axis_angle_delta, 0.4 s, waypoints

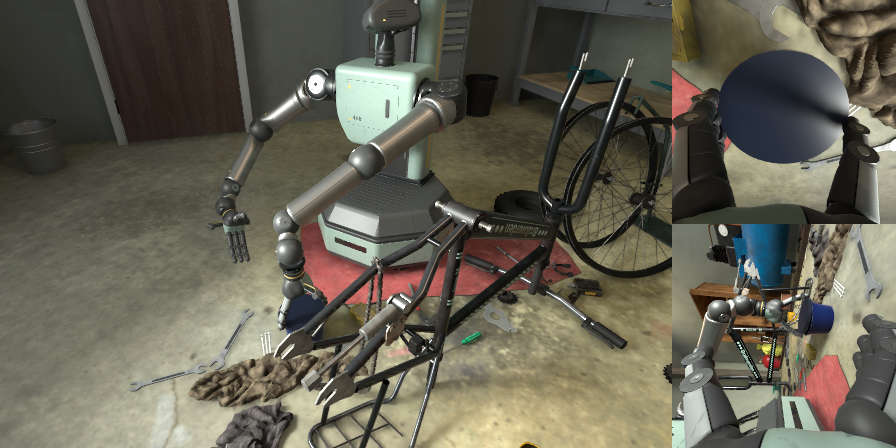R 537 -268 201, 48 87 -5, 13 -13 -98, 126, tips 0 -90 135, 23 88 137, 0 89 137, -23 89 137. L 627 53 104, -8 3 -100, 97 -21 -9, 126, tips 0 78 143, 23 -76 146, 0 -78 145, -23 -76 145. Camera 1340 685 1002, -70 -49 -53, -56 83 -2

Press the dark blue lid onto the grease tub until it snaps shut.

right position: 0.0 0.0 0.0; thumb: 0.0 0.0 0.0; index: 0.0 0.0 0.0; middle: 0.0 0.0 0.0; ring: 0.0 -0.1 0.0
left position: -0.1 0.2 0.0; rotation: -0.26 -0.88 0.39 0.4; gripper: 12.4; thumb: 0.0 -1.6 0.6; index: 0.0 0.5 0.2; middle: 0.0 1.4 0.5; ring: 0.0 0.4 0.2
